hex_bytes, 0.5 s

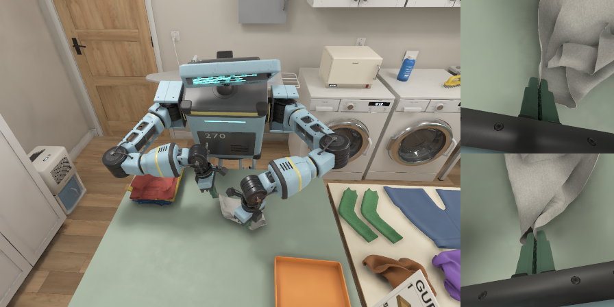R -75 807 740, 25 97 -3, -7 -1 -100, 2. L 54 814 597, -6 99 9, 73 -2 68, 2. Base. Camera 869, -1 62 78, 100 1 0

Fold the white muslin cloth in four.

82BA594B37C18407EDFFF75180B4648B38C1577FE6800800800
